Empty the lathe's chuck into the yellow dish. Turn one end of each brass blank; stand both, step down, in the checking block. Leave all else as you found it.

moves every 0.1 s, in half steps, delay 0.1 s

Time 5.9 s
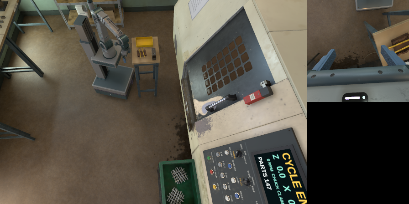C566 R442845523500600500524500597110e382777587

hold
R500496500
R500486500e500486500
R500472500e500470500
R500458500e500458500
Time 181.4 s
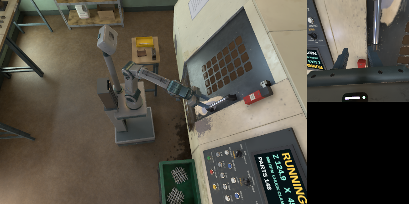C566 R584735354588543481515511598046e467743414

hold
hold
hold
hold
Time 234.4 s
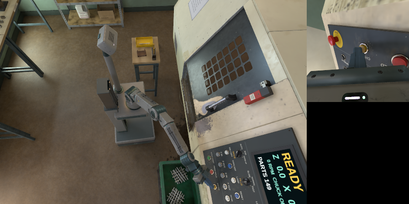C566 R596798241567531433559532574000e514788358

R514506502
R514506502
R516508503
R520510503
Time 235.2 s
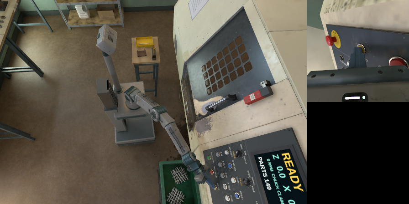C566 R597799242567531432560533573000e515791357

R522510504
R522510504500496498500
hold
hold
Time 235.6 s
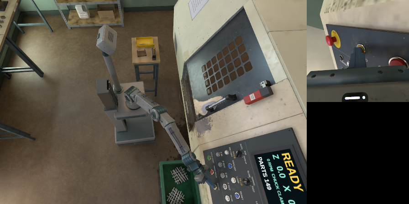C566 R597799242567531432559533573000e515790357

R499498508
R473484514502496498500
R444456529503492496500
R424426540503486494500
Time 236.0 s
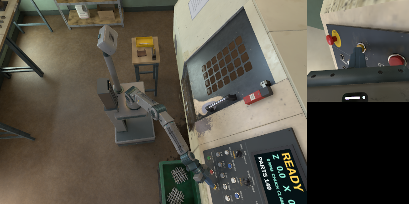C566 R593796245569530435558531576000e510781361

R423406546504480490500e428420528
R437398548504474487540
R448392554505472485540
R450390556505470485540
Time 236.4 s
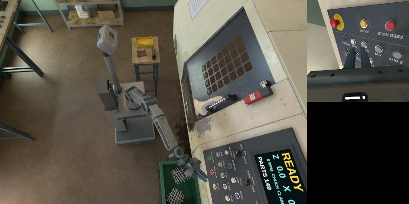C566 R580774255582525448547525585040e496767366

R454394557504470487540
R460402554504472487540
R470422544504478489530
R479446531503484492500
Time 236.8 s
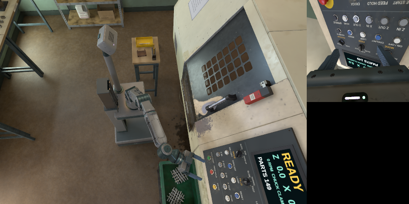C566 R570754266592518465532519593110e487762368

R491472517
R499490506
hold
hold
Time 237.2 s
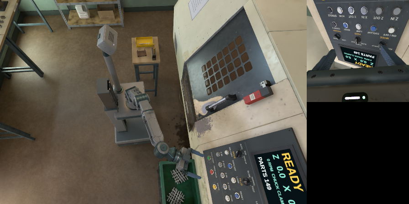C566 R569751268593517468529518594110e486762367

hold
hold
hold
hold
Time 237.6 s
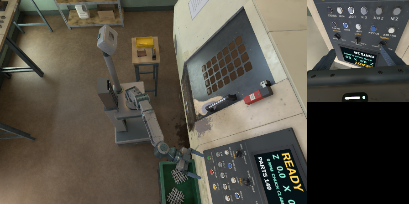C566 R569751268593517468529518594110e486762367

hold
hold
hold
hold
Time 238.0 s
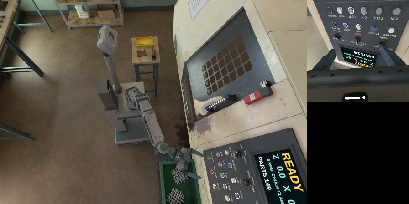C566 R569751268593517468529518594110e486762367

done
